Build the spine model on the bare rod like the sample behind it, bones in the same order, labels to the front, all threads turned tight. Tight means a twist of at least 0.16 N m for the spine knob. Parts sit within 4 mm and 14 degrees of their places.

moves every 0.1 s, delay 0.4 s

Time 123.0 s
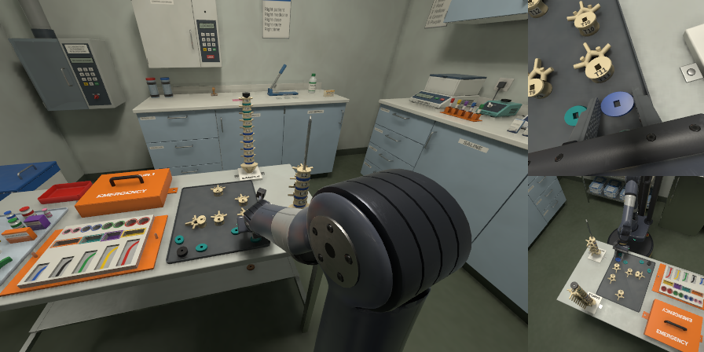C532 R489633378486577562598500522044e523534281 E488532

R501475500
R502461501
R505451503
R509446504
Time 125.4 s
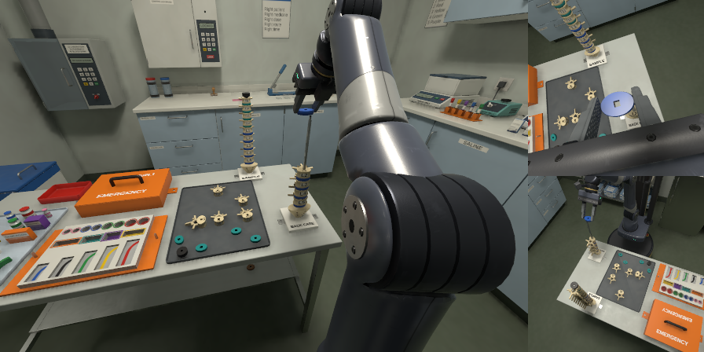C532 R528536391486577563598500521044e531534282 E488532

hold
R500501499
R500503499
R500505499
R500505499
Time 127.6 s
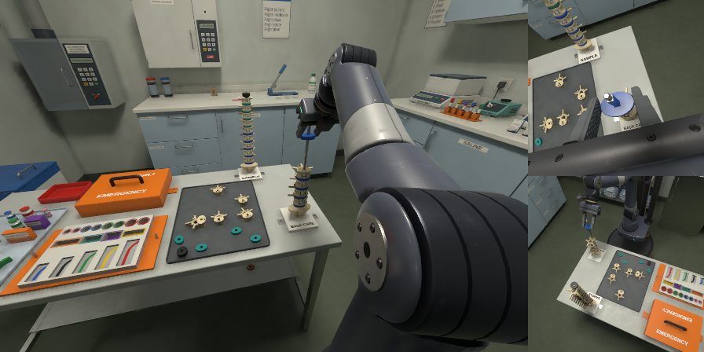C532 R530556392486576563598500521044e531533274 E488532

R501522500
R501512500499500500510
R500504500500499500509
R500501500
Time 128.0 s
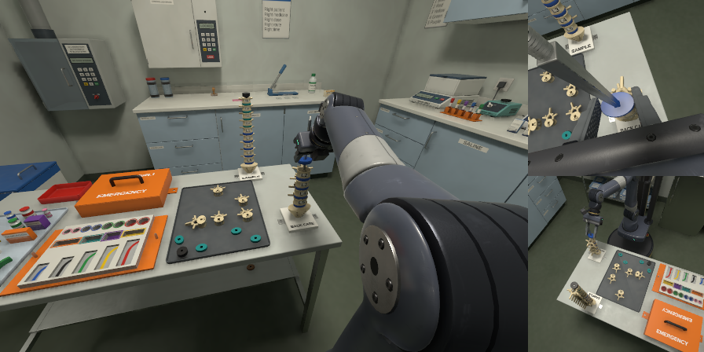C532 R530575392487576563598500521044e531533270 E488532

R500500499500500500500
hold
hold
R501499500
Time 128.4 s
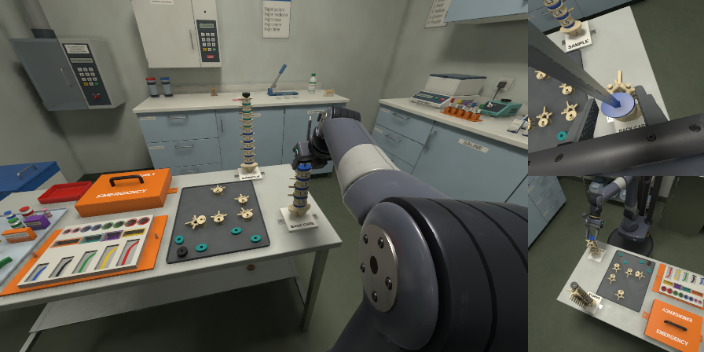C532 R530580392486576563598500522053e531533271 E488532

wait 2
R502499492
R503499484
R501499475500499500500
R496503471500497500500
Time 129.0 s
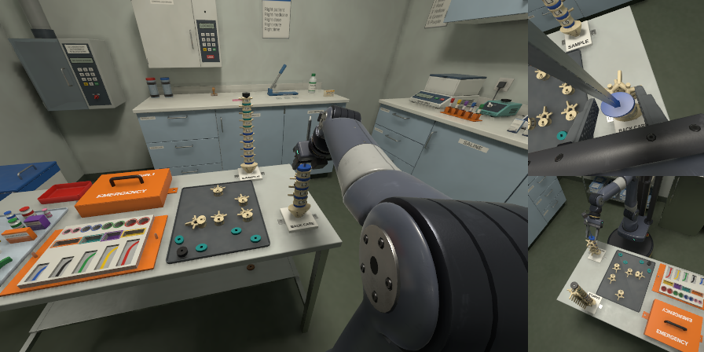C532 R530580392486576563598500522053e531533271 E488532

R483509476500490500500
R470516484500484500500
R463520491499482500500
R461521492499481500500
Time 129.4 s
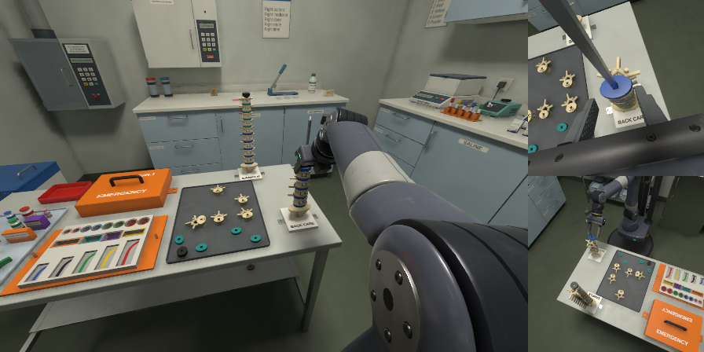C532 R531580384486576563597500523053e530533265 E488532

R461521494500480501500
R461520495500480501500
R461519497500480501500
R461519499500480500500
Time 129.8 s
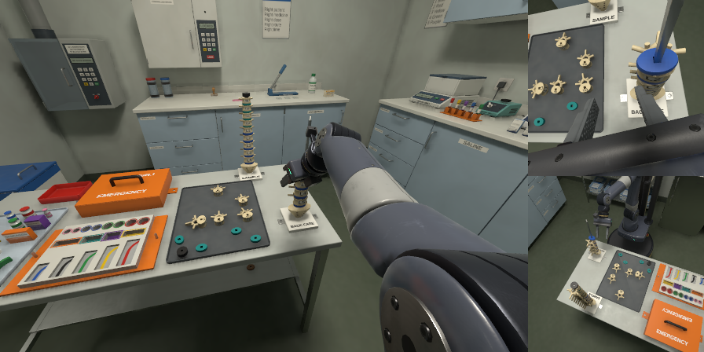C532 R516588377470577557588499547053e530533260 E488532

R461519500500480500500
R461518501500481501500
R461518503500481501500
R462517505500481500500
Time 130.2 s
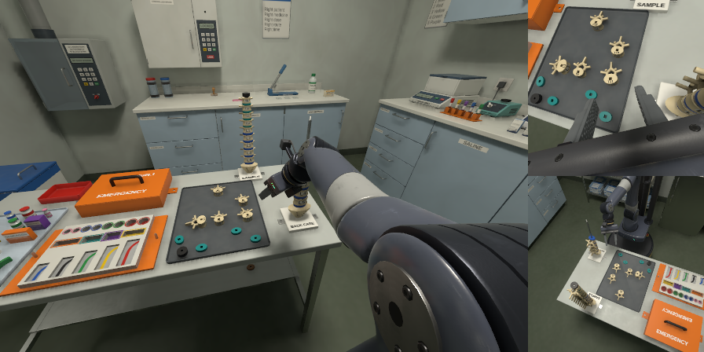C532 R499597376455577545570500571053e530533267 E488532

R462517505500481500500
R461517504500481501500
R461518505500481501500
R462518505500480501500
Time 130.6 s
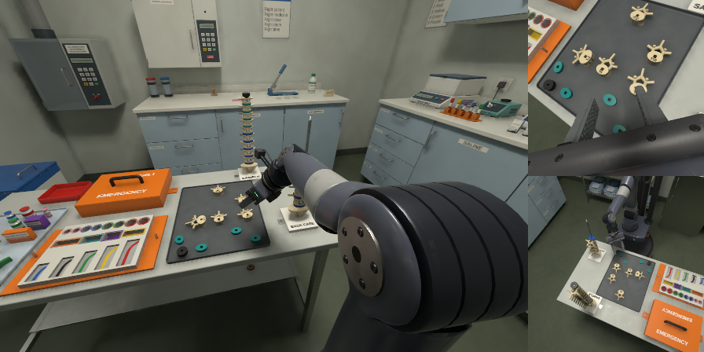C532 R483604377445577532550500586053e529533276 E488532

R463517505500481500500
R462517504500481500500
R462517504501481501500
R464517504500482501500
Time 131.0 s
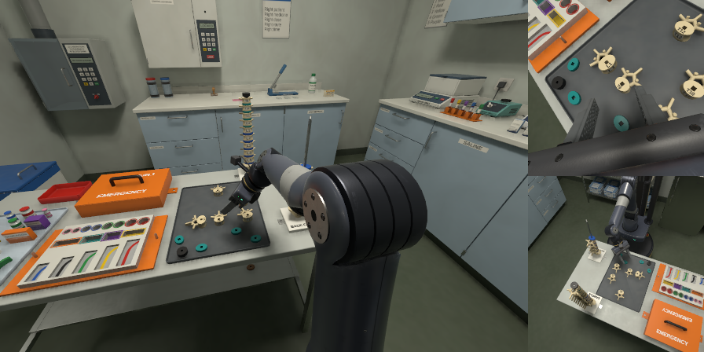C532 R466612379438577515524500597053e524537291 E488532

R472513503500486501500
R482508502500491500500
R492503501500495500500
hold
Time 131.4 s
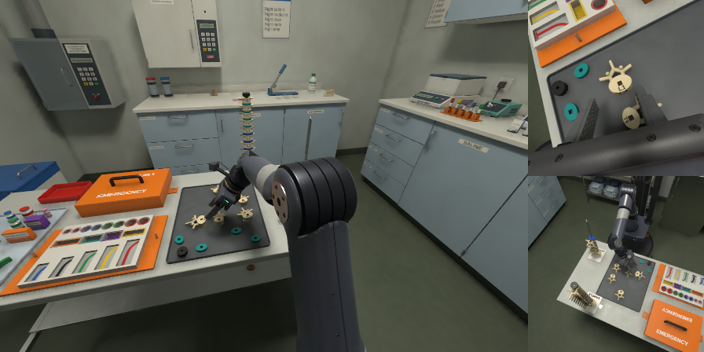C532 R450620381436577497495500600053e516544306 E488532

hold
hold
hold
hold
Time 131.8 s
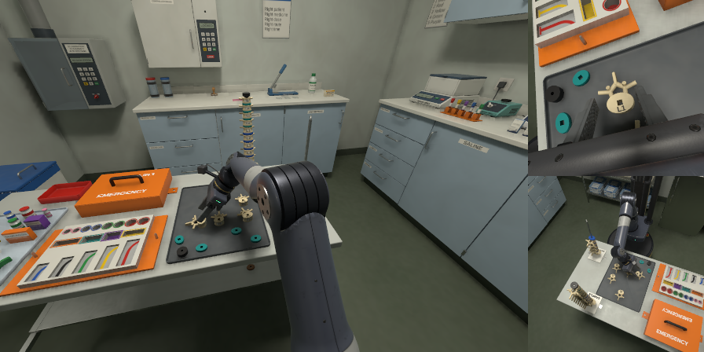C532 R443624382437577488482501598053e510550314 E488532

hold
R501498499
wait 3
R499504500501499500500
R497510500501498500500
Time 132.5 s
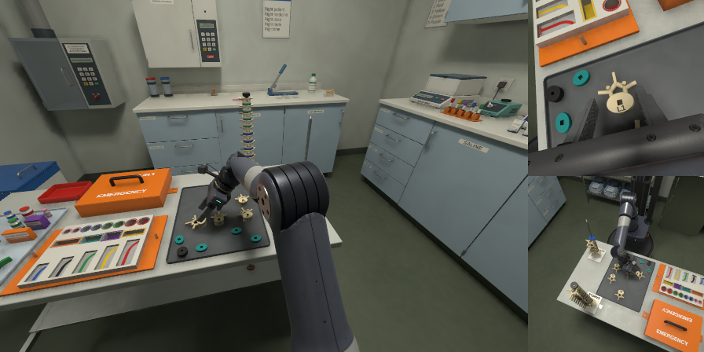C532 R443623382437577488482500598053e510550315 E488532

R497517499500498500500
R498520499
R499517499
R500510499
R501504499
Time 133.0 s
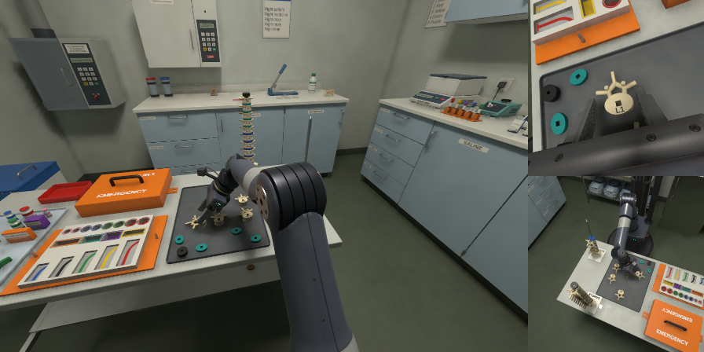C532 R442627382437577488481500598053e509551315 E488532

hold
hold
R501499500500500501482
hold
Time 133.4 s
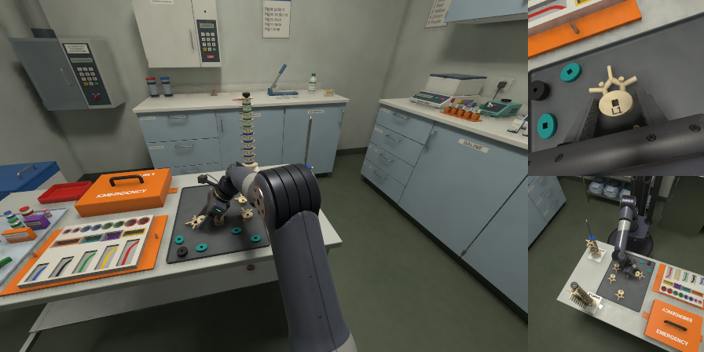C532 R441633381437577487480500598053e508553318 E488532

R500499499500500500500
hold
R500497500
R501491500
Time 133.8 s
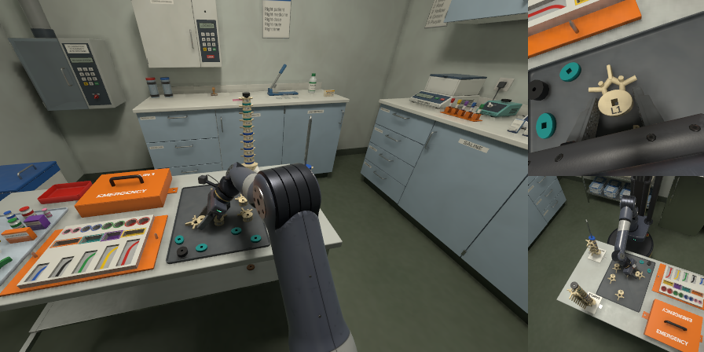C532 R441633382437576487480500598043e508553318 E488532

R502483499500501500490
R504469499500506500500
R507457500500511500500
R513453501500516500500
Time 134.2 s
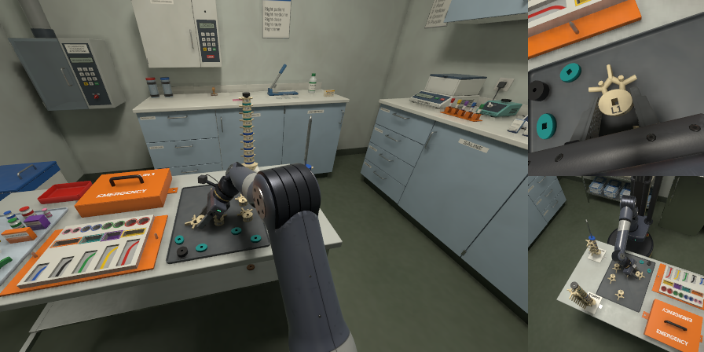C532 R441633382437577487480500598041e508553318 E488532

R520454502500518500500
R528456503500519500500
R532458504500519500500
R533461504500519500500
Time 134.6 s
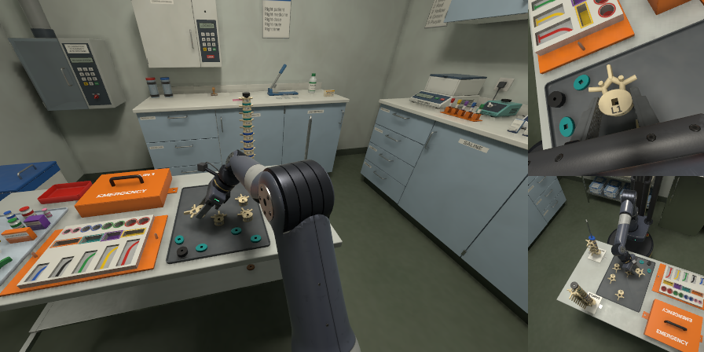C532 R443618382436577495491500600041e511548312 E488532

R534461504500519500500
R534462504500519499500
R534462504500519499500
R534462503500519500500
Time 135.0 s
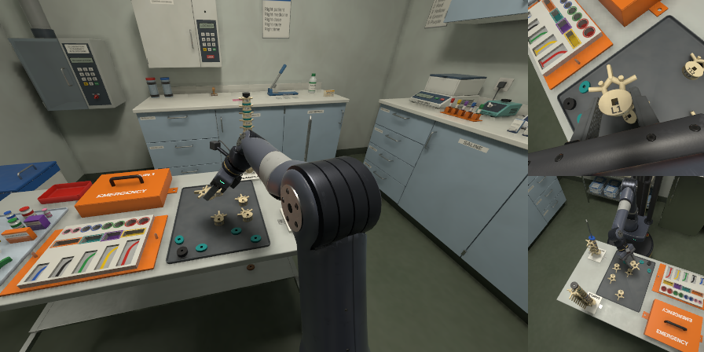C532 R455600384437577513520500598041e518540299 E488532

R535461503500519500500
R535461504500519500500
R534462504500519500500
R534461504500520500500
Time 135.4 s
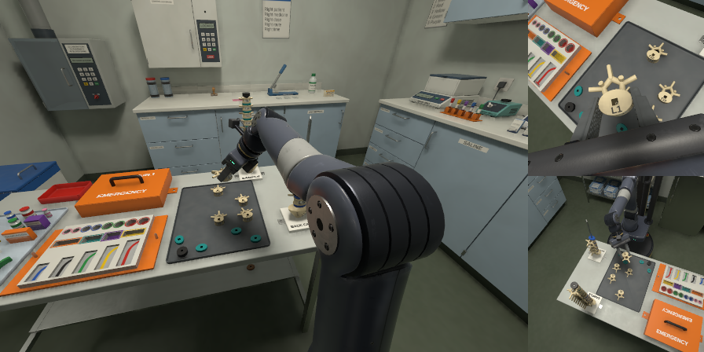C532 R470583386443577530547500588041e524536287 E488532

R535461503500520499500
R535462503500519499500
R536461504501519500500
R536461504501520500500
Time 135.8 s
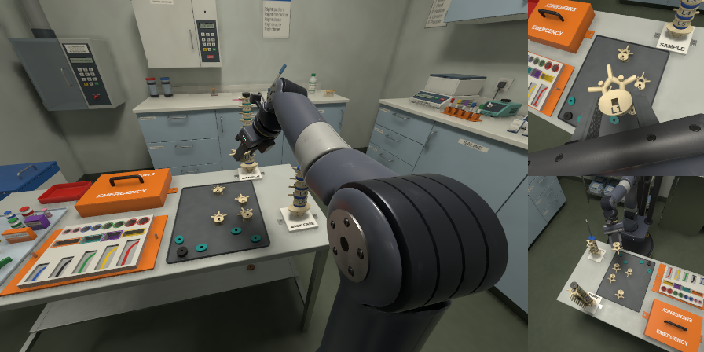C532 R485567387454577545570501571041e527534279 E488532

R536463503500520500500
R538466503500519500500
R542472504500517500500
R546482504500511500500
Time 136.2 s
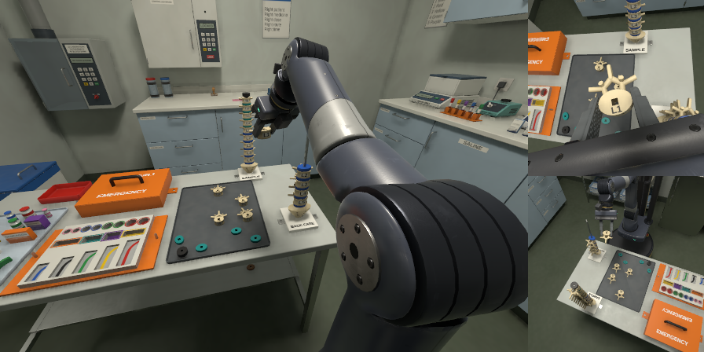C532 R500550389469576557588500548041e528533277 E488532

R547492504500505499500
R537499503
R522502502
R510501500
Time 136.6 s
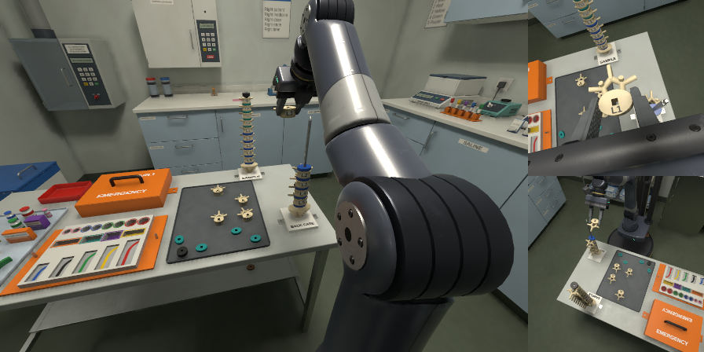C532 R520536391485577563597501522041e530534282 E488532

hold
hold
R500500500
hold
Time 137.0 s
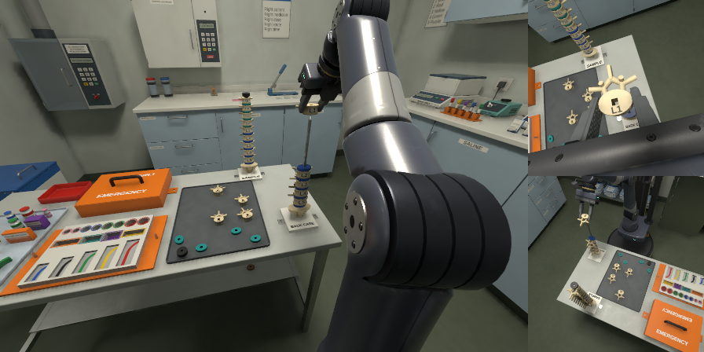C532 R531536392487577563598500521041e532534283 E488532

hold
R500500500
hold
hold
R500500499
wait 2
R500501500
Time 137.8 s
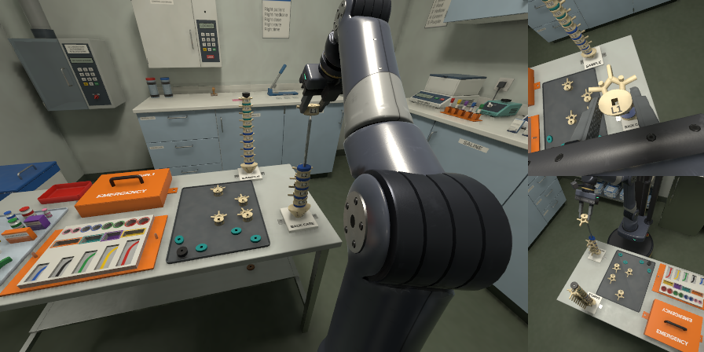C532 R531536392487577563598500521041e532534283 E488532

R499503499
R499505499
R500505499
R501505499
R501504499
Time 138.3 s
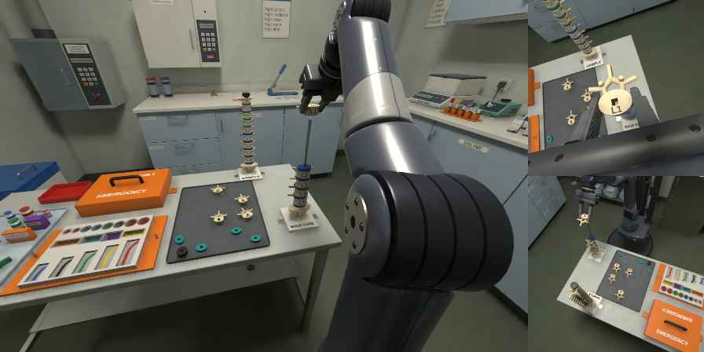C532 R531536392487577563598500521041e532534283 E488532

R500503500
R500502500
hold
hold
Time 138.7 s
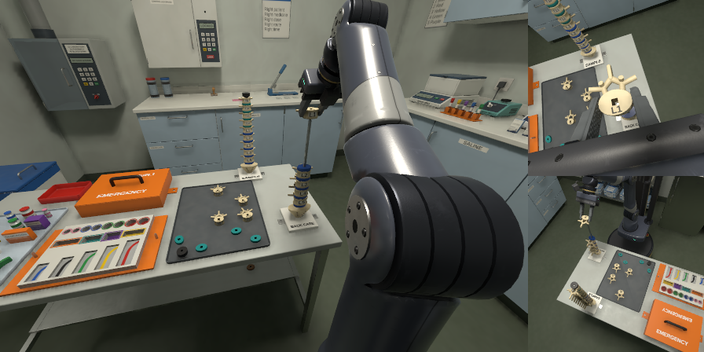C532 R530539392487577563598500521041e532534281 E488532

hold
R500506500
R500514500
R500529500
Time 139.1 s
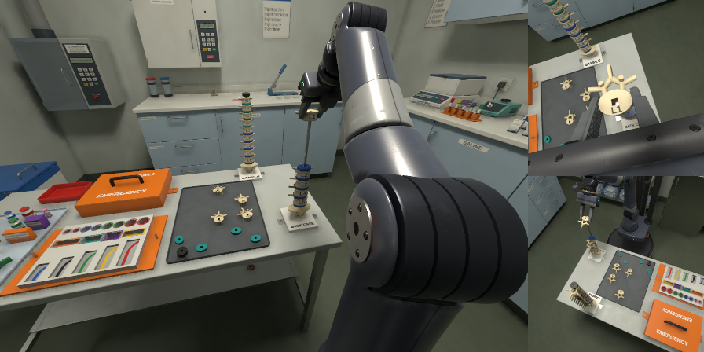C532 R530540392487577563598500521041e531534280 E488532

R500541500
R500550501
R500553501
R500551501
R500545501
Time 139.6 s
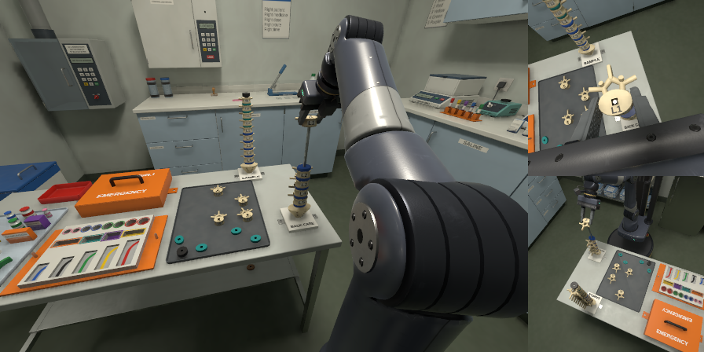C532 R530546392487577563598500521041e531533277 E488532

R500530501
R500517501500500501510
R500507501500500501509
hold
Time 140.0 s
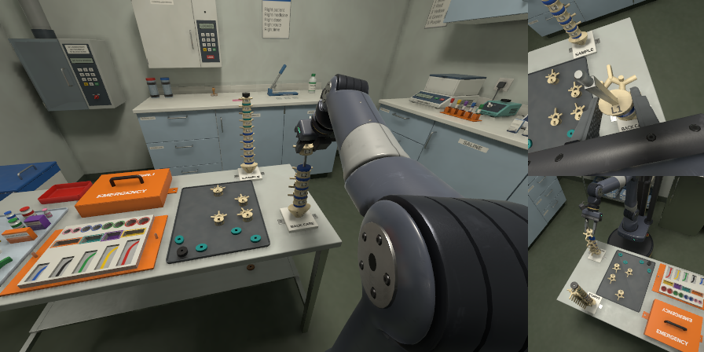C532 R537571395487576563598500521041e537533274 E488532

hold
hold
hold
R502499494
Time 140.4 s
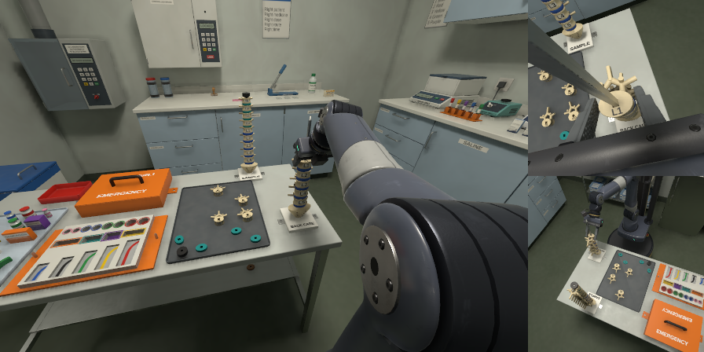C532 R530577392486576563598500521050e531533270 E488532

R503499486500500500494
R503499476
R500501471
R489509473
R476518479
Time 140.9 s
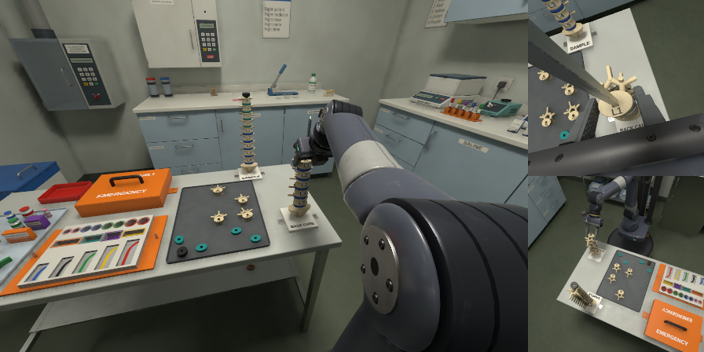C532 R531577391486577563598500521050e530533270 E488532

R467525483
R464530485
R465533486
R466535487
